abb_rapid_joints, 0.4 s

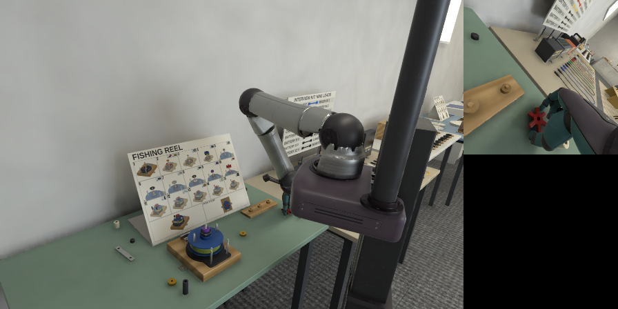R joints 27 87 -28 104 14 -26 56, 250 -388 15, 0 0 -100, -6 -100 0, 29, tips 15 16 124, 15 77 125, 6 44 75, -10 40 66, -22 39 60. Torso joints 939. Base. Camera 17 857 732, 36 -86 -35, -91 -41 6
MoveAbsJ [26.6,86.5,-28.5,103.9,13.8,-25.6,55.6], vmax, fine, tool0;
g_MoveTo 29.1;
Set_thumb [15.0,16.4,124.3];
Set_index [15.2,77.3,125.2];
Set_middle [6.4,43.6,74.6];
Set_ring [-9.8,40.1,66.4];
Set_little [-21.5,39.1,60.2];
Set_torso [938.7];
Set_base [0.0,0.0,0.0];

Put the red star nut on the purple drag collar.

MoveAbsJ [26.6,86.6,-28.5,103.8,13.9,-25.5,55.6], vmax, fine, tool0;
g_MoveTo 21.7;
Set_thumb [15.0,21.4,124.3];
Set_index [15.2,73.3,125.2];
Set_middle [6.4,43.6,74.7];
Set_ring [-9.8,40.2,66.5];
Set_little [-21.3,39.2,60.2];
